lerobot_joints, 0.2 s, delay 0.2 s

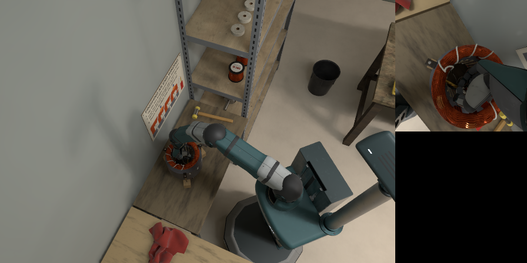R joints 56 71 73 38 -26, 355 -436 927, -54 32 -78, 68 -38 -63, 0, tips 18 35 106, 20 51 108, 7 44 67. Torso joints 867. Base. Camera 444 246 2517, -11 -46 -88, -94 35 -6
{"j1.pos": 55.8, "j2.pos": 71.0, "j3.pos": 73.2, "j4.pos": 37.8, "j5.pos": -26.0, "grip.pos": 0, "thumb_x.pos": 17.9, "thumb_y.pos": 35.0, "thumb_z.pos": 106.1, "index_x.pos": 19.8, "index_y.pos": 50.5, "index_z.pos": 108.1, "middle_x.pos": 6.7, "middle_y.pos": 44.4, "middle_z.pos": 67.3, "t1.pos": 866.8, "forward.pos": 0.0, "left.pos": 0.0, "turn_left.pos": 0.0}

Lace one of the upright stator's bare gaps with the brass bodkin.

{"j1.pos": 55.1, "j2.pos": 80.4, "j3.pos": 57.0, "j4.pos": 57.2, "j5.pos": -19.5, "grip.pos": 0, "thumb_x.pos": 17.9, "thumb_y.pos": 37.0, "thumb_z.pos": 105.2, "index_x.pos": 20.2, "index_y.pos": 47.5, "index_z.pos": 106.0, "middle_x.pos": 6.8, "middle_y.pos": 44.4, "middle_z.pos": 67.4, "t1.pos": 866.8, "forward.pos": 0.0, "left.pos": 0.0, "turn_left.pos": 0.0}
